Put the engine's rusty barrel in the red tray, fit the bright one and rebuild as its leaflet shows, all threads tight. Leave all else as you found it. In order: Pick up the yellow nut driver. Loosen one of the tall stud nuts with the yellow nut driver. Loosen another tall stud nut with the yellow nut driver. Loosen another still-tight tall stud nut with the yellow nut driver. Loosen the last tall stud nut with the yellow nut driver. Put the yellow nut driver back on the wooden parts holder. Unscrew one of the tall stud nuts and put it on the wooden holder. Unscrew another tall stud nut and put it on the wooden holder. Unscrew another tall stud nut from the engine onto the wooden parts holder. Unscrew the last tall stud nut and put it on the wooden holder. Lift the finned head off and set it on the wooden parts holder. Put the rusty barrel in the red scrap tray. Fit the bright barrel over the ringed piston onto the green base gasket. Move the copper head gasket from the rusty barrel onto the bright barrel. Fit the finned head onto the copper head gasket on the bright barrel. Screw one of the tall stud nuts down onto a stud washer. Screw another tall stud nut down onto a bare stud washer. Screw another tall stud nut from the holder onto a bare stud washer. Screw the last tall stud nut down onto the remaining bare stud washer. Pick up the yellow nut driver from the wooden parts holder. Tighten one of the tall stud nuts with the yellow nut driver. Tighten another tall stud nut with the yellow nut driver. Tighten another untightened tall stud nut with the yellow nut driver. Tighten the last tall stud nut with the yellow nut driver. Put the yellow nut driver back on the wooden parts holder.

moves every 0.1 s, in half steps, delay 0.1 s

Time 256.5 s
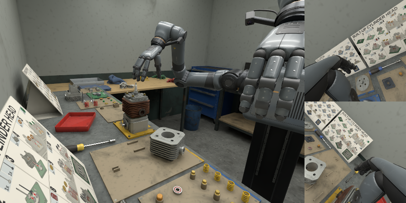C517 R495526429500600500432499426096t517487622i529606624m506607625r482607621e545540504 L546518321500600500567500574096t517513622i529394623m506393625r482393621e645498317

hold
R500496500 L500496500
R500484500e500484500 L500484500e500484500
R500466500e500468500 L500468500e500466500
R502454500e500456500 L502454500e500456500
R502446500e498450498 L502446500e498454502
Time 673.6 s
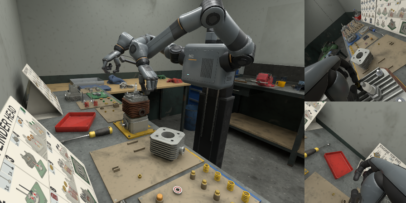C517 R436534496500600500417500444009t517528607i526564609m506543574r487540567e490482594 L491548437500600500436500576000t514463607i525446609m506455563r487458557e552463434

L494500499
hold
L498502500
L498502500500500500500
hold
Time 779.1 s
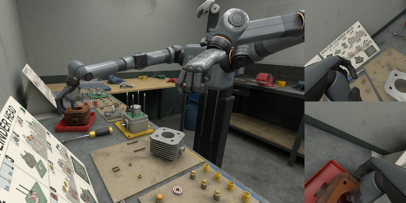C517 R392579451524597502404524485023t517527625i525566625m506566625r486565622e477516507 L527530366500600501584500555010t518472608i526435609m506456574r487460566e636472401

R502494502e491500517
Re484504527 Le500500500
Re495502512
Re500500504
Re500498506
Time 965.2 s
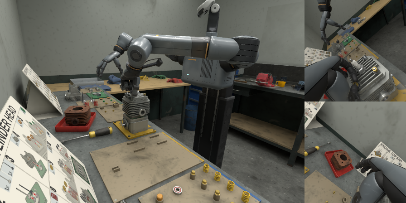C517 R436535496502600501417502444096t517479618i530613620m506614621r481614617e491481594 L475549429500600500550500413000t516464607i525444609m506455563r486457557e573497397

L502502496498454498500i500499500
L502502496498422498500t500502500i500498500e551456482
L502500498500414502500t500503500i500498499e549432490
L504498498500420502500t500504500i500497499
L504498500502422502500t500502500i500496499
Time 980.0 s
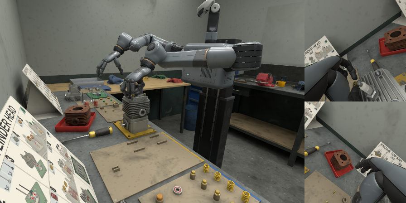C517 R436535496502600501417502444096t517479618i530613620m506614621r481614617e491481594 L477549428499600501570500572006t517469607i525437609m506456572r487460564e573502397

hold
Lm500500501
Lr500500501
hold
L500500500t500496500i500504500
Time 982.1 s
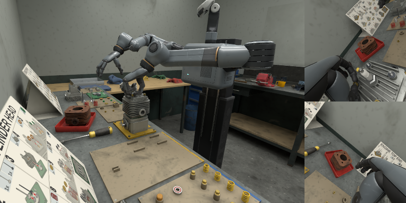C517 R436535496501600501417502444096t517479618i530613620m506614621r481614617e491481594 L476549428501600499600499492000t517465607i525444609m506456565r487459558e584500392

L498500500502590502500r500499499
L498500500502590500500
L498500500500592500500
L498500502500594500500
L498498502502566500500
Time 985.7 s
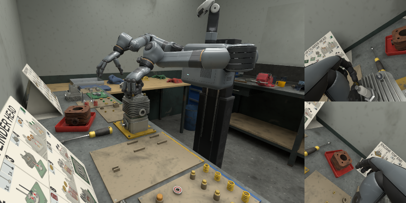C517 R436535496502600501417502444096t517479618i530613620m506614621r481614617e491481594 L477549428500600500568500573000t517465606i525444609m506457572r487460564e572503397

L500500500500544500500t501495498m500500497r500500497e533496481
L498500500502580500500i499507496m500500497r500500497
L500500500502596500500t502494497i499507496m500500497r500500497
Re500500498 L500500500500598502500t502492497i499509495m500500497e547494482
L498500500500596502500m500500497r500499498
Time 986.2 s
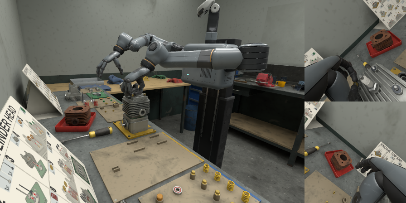C517 R436535496502600501417502444096t517479618i530613620m506614621r481614617e491481594 L476549428501600500598499522000t517464606i525444608m506456567r487460559e583502392

L498500500500594500500m500499498
L498500500502592500500r500499499
L498500500502592500500i499510495m500499499r500499499
L498500500500592500500r500499499
L498500502500594500500
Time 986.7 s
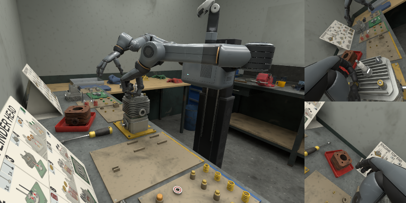C517 R436535496501600501417502444096t517479618i530613620m506614621r481614617e491481594 L476549428501600499584499447000t517464606i525444609m506455564r487459557e582502393

L498500502502570500500
L500500500502532500500
hold
hold
L500502500500496500500t502494498i500506496
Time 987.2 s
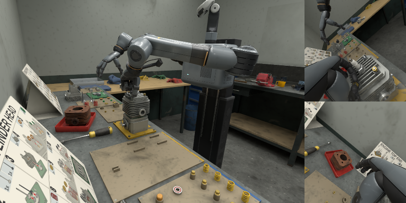C517 R436535496502600501417502444096t517479618i530613620m506614621r481614617e491481594 L475549429500600500549500413000t517465607i525444609m506455564r487458557e573506397

L500502498500486500500t501499499i500502499
L502502496500454500500t500501500i500499500
L502502496500420498500t500502500i500498500e552474474
L504500496500408500500t500502500i500498500
L504498498500408502500t500503500i500498500
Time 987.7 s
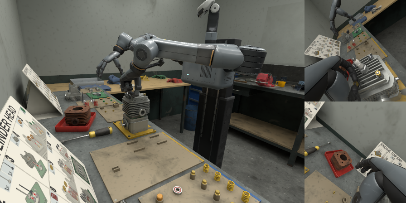C517 R436535496502600501417502444096t517479618i530613620m506614621r481614617e491481594 L475549428501600499581499441001t516466607i525442609m506455564r487458557e582502393

L504500500500408502500t500504500i500496500e525508490
L504500500500404500500t500502500
L504500500500402500500i500497499m500500501r500500501
L502498502498402502500m500501505r500501505
L502500504498402500500t501500501m500500506r500501505
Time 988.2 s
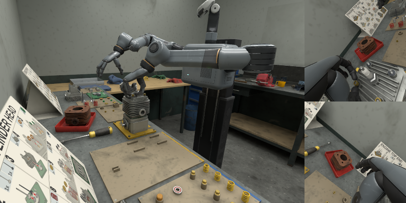C517 R436535496502600501417502444096t517479618i530613620m506614621r481614617e491481594 L477549428501600500597499526006t517469607i525438609m506455564r487458557e581503393

L502500504500404500500m500500506r500501505
L502500502498434500500m500500506r500501505
L500500500498472500500m500501505r500501505
hold
hold
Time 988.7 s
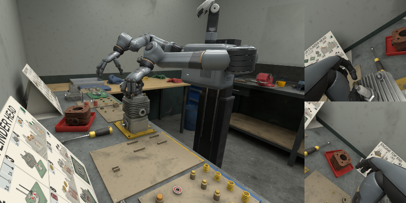C517 R436536496502600501417502444096t517479618i530613620m506614621r481614617e491481594 L477549428499600500567500574006t517469608i525437609m506456573r487460565e572505397

L502498500
hold
hold
hold
hold
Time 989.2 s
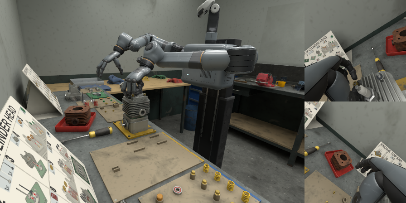C517 R436535496502600501417502444096t517479618i530613620m506614621r481614617e491481594 L477549428500600500567500574006t517469608i525437609m506457574r487460567e572505397

Lt500496500i500504500
hold
Lt500496500i500505500
L500500500500502498500t500497500i500505500
Lt500502500i500505500e498494500
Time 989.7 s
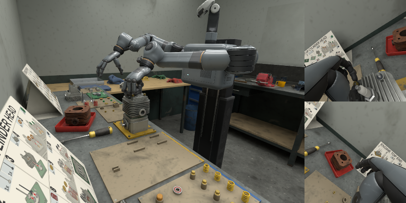C517 R436535496502600501417502444096t517479618i530613620m506614621r481614617e491481594 L477549428500600500567500574000t517466608i525442609m506457574r487460567e572505397

Lt500499498i500502498
Lt501495496i500505496m500500497r500500497
L502500502500502500500t501490495i499507495
L502500502500504502500t501492496m500500497r500500497
L500500500500512502500t501492497i499508496m500500497r500500497
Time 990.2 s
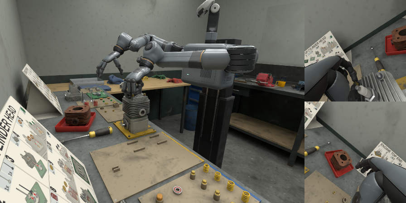C517 R436536496502600501417502444096t517479618i530613620m506614621r481614617e491481594 L477549428501600500568500573000t517464606i525443608m506457572r487460564e572504397

L500500498500544500500i499509496m500500497r500500497
L498500498500578500500m500500497r500500497e552492474
L498500498500594500500t503492497m500500497r500500497
L500500500500598500500
L498500500500598500500i499509495m500500497r500499498
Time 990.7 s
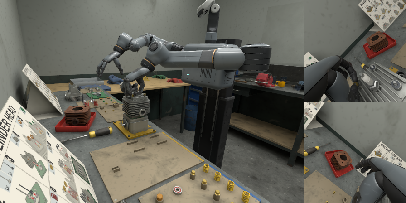C517 R436535496502600501417502444096t517479618i530613620m506614621r481614617e491481594 L476549428501600500599499514000t516464607i525444609m506456567r487460559e583503392

L498500500500596500500
L498500500500594500500
L498502500502594500500i499509494m500499498r500499499
L498502502502596500500
L498500502502596500500
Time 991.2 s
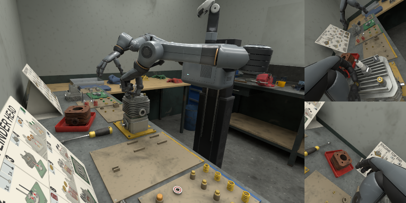C517 R436535496501600501417502444096t517479618i530613620m506614621r481614617e491481594 L475549428500600499573499432000t517464607i525444609m506456563r487458557e579505394

L500500502502566500500r500499499
L500500502502526500500
L502500500500506500500
L502500500
hold
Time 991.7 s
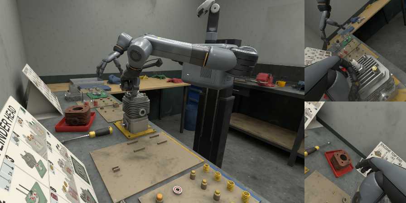C517 R436535496502600501417502444096t517479618i530613620m506614621r481614617e491481594 L475549429500600500549500413000t517464607i525444609m506455563r486457556e573507397

Lt502493497i499508495
L502500500500496500500t501497499i500503498
L500500498500490500500t500501500i500499500
L502502498500460500500
L502502496500426500500t500502500i500498500e554476473
L504500496500410500500t500503500i500497500
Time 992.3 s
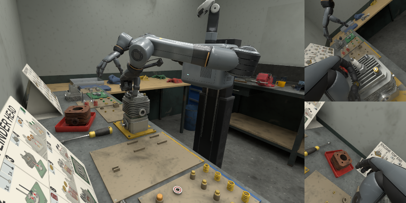C517 R436535496502600501417502444096t517479618i530613620m506614621r481614617e491481594 L475549428500600499561499421000t516465607i525443609m506455563r486457556e576507396

L504498498500408502500t500504500i500496500
L504500500500408502500t500503500e525506490
L502498500500406500500i500498500
L502500502500402500500m500501505r500502504
L502500502498402502500t501501501m500502507r500501505
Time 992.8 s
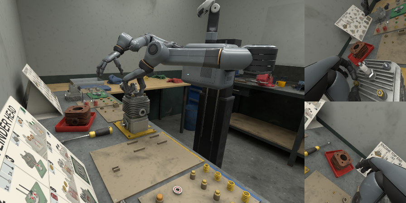C517 R436535496502600501417502444096t517479618i530613620m506614621r481614617e491481594 L476549428501600500600499504006t516469607i525438609m506456563r486457557e584504392

L502498502498402502500m500500509r500500506
L502498502498402500500r500501506
L502498502498426498500m500499504
L500500502498466498500r500501503
hold
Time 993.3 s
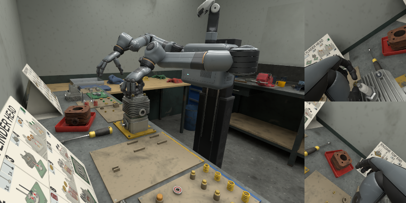C517 R436535496502600501417502444096t517479618i530613620m506614621r481614617e491481594 L477549428500600500568500573007t517470608i525438609m506456574r487460565e572506397

Lm500500501r500500501
hold
L500498500500500500500
Lt500497500i500503500
L500500500t500495500i500505500
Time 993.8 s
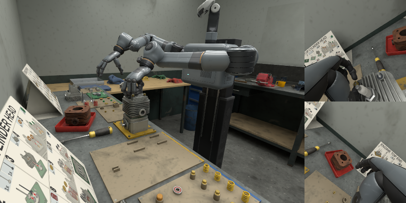C517 R436535496502600501417502444096t517479618i530613620m506614621r481614617e491481594 L477549428500600500567500574007t517470608i525438609m506456575r487460566e572506397

Li500505500
Lt500497500i500505500
Lt500502500i500501500
L500500500500502500500t501499498i500503498m500500499r500500499
Lt501494496i500507495m500500497r500500497
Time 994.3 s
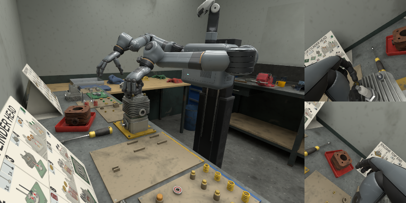C517 R436535496502600501417502444096t517479618i530613620m506614621r481614617e491481594 L477549428500600500567500574001t517467608i525442609m506456575r487460566e572506397

Lt501491496i499509495
L502500502500502500500m500500497r500500497
L502500502500504500500t501492497i499509495m500500497r500500497
L502500500500512500500t502492497i499510495m500500497r500500497
L500500498500548500500m500500497r500500497e533492481
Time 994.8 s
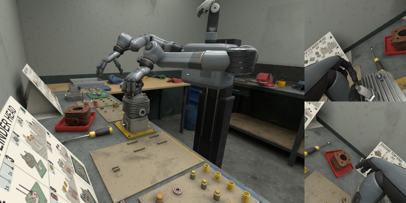C517 R436535496502600501417502444096t517479618i530613620m506614621r481614617e491481594 L477549428500600500570500572000t516464606i525444608m506456570r487460562e573506397

L500502498500582500500m500500497r500500497
L500502498500596500500
L500502498500598500500m500500497r500499498
L500502498500596500500
L498502500502594500500
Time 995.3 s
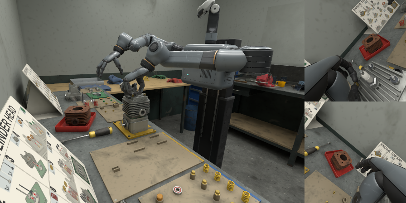C517 R436535496502600501417502444096t517479618i530613620m506614621r481614617e491481594 L476549428501600500599499511000t517464607i525444609m506456566r487459558e583505392

L498502500502594500500m500499498r500499499
L498502500500596502500
L498502500500596502500
L498502500502594500500
L500502500502562500500e452506524
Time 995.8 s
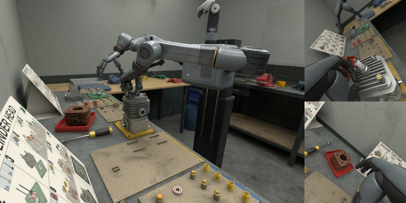C517 R436535496501600501417502444096t517479618i530613620m506614621r481614617e491481594 L475549429500600499565500424000t517464607i525444609m506455563r487458557e575508396

Re500496500 L500502500500524500500
hold
hold
L500500500500500500500
hold
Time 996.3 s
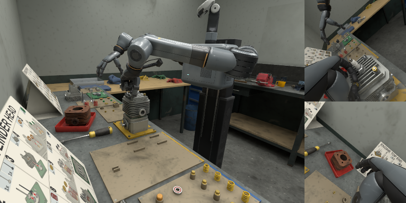C517 R436535496501600501417502444096t517479618i530613620m506614621r481614617e491481594 L475549429500600500550500413000t516465607i525444609m506455563r487458557e573508397

hold
hold
L500502498500496500500t503493497i500509495r500499500
L500502498500486500500t501497499i499504498
L502502496500454498500t500501500i500499500r500501500
L501502494500420498500r500501500
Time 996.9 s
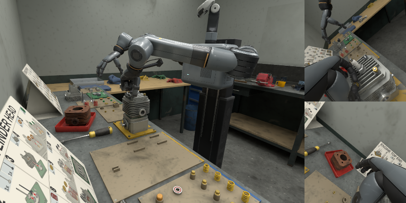C517 R436535496502600501417502444096t517479618i530613620m506614621r481614617e491481594 L475549429500600500554500416000t517465607i525444609m506455563r486457557e574508397

L504502496500406500500t500502500i500498500
L506500498500406502500t500503500i500498500
L504500500500406502500t500504500i500496500
L502500500500406502500i500496499
L502500500500406500500t500501500
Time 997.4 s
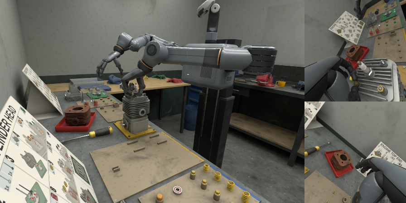C517 R436535496502600501417502444096t517479618i530613620m506614621r481614617e491481594 L476549428501600500600499490005t516468607i525440609m506455563r487458557e585504392

L502500502500404500500i500498500m500501505r500501504e463498513
L502500504500402500500t501501500m500500506r500501505
L504500504498404500500m500500506r500501505
L502500502498434500500t501501501m500500506r500501506
L500500502498472500500m500501505
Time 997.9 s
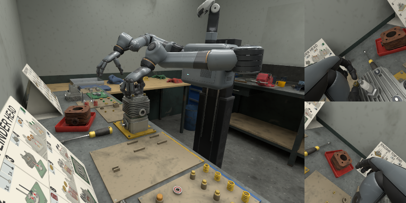C517 R436535496502600501417502444096t517479618i530613620m506614621r481614617e491481594 L477549428500600500572500570007t517470607i525437609m506455570r487459562e573505397

L502500500i500501500m500501504
L502498498500500498500
Lm500500501r500500501
L500500502t500499500i500502500
L500502500t500495500i500505500
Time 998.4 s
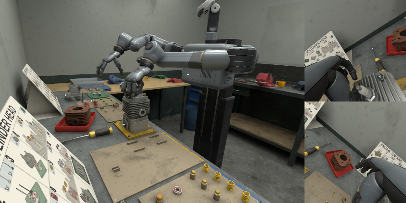C517 R436535496501600501417502444096t517479618i530613620m506614621r481614617e491481594 L477549428500600500567500574007t517470608i525438609m506456575r487460566e572505397

hold
Li500505500
Lt500497500i500501500
Lt500499498i500503498
L500500500500502500500t501496497i500506496m500500497r500500497
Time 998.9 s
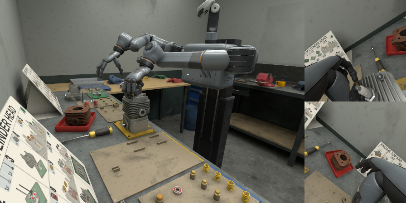C517 R436535496502600501417502444096t517479618i530613620m506614621r481614617e491481594 L477549428500600500567500574000t517466608i525442609m506456575r487460567e572505397

Lt501492495i499509494
L502500500500502500500i499508495m500500497r500500497
L502500500500502500500t501492497i499509496m500500497r500500497
L502498500500506500500t502492497m500500497r500500497
L500500500500536500500m500500497r500500497e525490486
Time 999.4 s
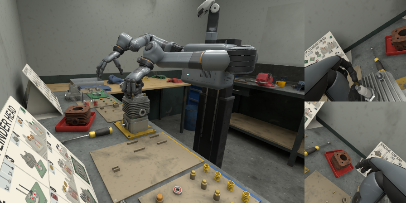C517 R436535496502600501417502444096t517479618i530613620m506614621r481614617e491481594 L477549428500600500569500572000t516465607i525444609m506456570r487460562e573505397

L500500498500574500500i499509495m500500497r500500497
L500500498500594500500
L498502498502600500500m500500497r500499498
L498502500502598500500
L498502500500596502500
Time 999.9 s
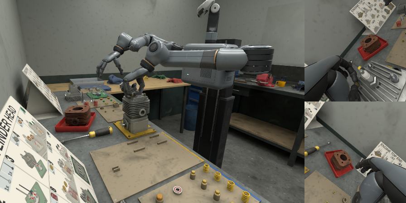C517 R436535496502600501417502444096t517479618i530613620m506614621r481614617e491481594 L476549428501600500600499499000t516464607i525444609m506456565r487459558e584504392

L498502500500594502500m500499498r500499499
L498502500502594500500
L498502500502596500500
L498502500500598500500i499510494r500499499
L500502502502574502500
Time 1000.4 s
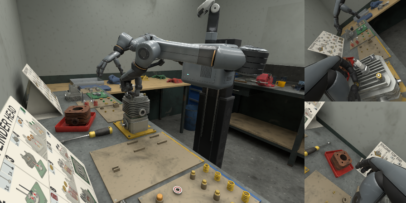C517 R436535496501600501417502444096t517479618i530613620m506614621r481614617e491481594 L475549429500600499562499421000t517464607i525444609m506455564r487458557e576507396

L500502500502534500500
hold
hold
Li499509494
L502500498500496500500t501496499i499504498
